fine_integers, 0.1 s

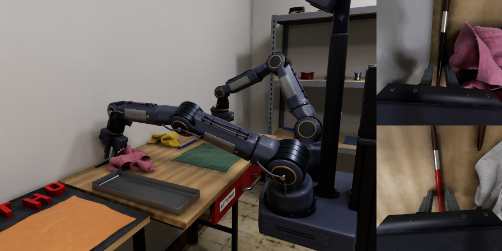R 515 -314 816, 0 0 -100, 100 -2 0, 28. L 767 253 820, 36 1 -93, -93 -4 -36, 25. Base. Camera -106 1013 1219, 52 -82 -24, -85 -53 -3
51496,-31384,81551,-22413,-22004,-37,2776,76708,25298,82019,-20693,19775,-3730,2515,0,0,0

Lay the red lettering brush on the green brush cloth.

51475,-31406,81476,-22407,-21998,-30,2476,76767,25288,81762,-20688,19768,-3744,2215,-8,19,2
